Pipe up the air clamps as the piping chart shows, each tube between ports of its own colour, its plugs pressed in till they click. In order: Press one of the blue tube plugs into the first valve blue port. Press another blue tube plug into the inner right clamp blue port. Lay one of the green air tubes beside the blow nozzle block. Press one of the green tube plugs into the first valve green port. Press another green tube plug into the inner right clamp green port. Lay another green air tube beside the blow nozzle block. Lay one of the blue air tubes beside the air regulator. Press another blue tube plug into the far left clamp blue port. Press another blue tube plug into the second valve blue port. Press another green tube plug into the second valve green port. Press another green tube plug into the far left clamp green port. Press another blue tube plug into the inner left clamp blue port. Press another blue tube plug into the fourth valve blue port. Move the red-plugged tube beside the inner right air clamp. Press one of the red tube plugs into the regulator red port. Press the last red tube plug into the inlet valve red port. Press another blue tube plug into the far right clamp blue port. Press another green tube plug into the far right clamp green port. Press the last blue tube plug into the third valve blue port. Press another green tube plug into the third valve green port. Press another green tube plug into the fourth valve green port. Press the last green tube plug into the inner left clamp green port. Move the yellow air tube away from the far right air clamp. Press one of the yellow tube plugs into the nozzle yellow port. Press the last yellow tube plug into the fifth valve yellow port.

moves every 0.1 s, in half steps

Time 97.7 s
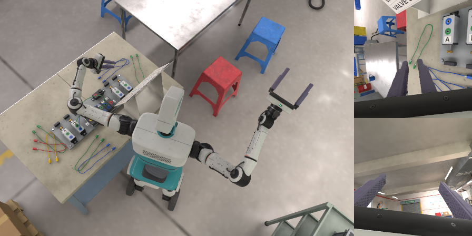C564 R675783448547438563588524458128e612850342 L432942559561564546467574441022e390900452

L504498498
hold
hold
hold
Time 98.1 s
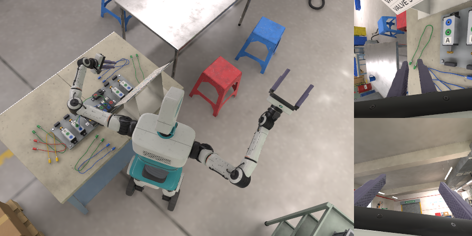C564 R675783446547438562587523458128e611850341 L433942559561564546466574441022e391900452

hold
R500500498
hold
hold
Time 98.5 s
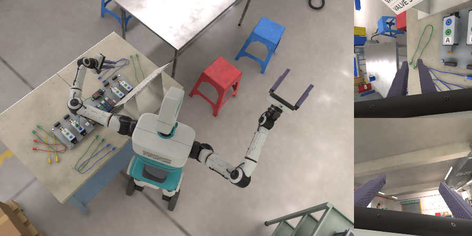C564 R675783446547438562587524458128e611850341 L433942559561564546467574441022e391900452

L510480501483494494500
L524460499464486488500
L548464500454482487500
L573480501450480488500
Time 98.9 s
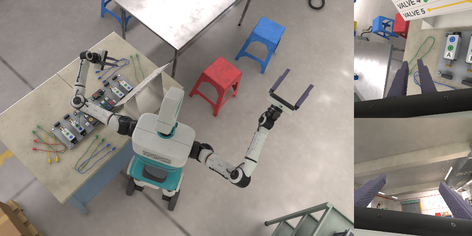C564 R675783446547438562587524458128e611850341 L441936559563570534479557421022e394905461

L591514501452480490500
L597548500457480493500
L587578499461482497500
L570598499464484498500
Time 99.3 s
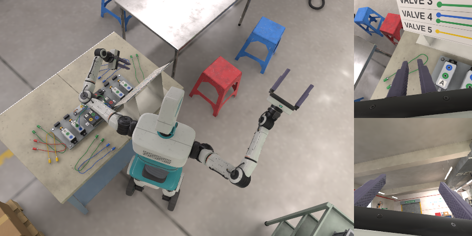C564 R675783446547438562587524458128e611850341 L460948559562576519493529405022e403912473

L552610500466484500500
L538614501468486502500e536530530
L526604501470486506500
L520588500473488507500
